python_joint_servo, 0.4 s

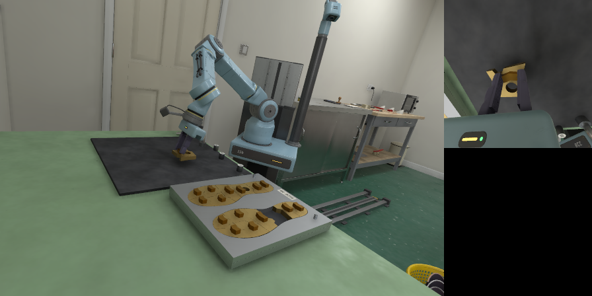R joints 49 55 59 98 -94 64 -118, 634 -167 60, 27 -21 -94, -62 -79 0, 26. Torso joints 402. Camera 1356 172 336, -92 -25 -31, -31 94 17
arm.servo_j([0.858, 0.957, 1.030, 1.702, -1.636, 1.113, -2.063])
arm.gripper.move(0.026)
torso.move(0.402)

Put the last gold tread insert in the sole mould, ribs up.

arm.servo_j([0.643, 0.981, 1.027, 1.553, -1.628, 1.240, -2.061])
arm.gripper.move(0.000)
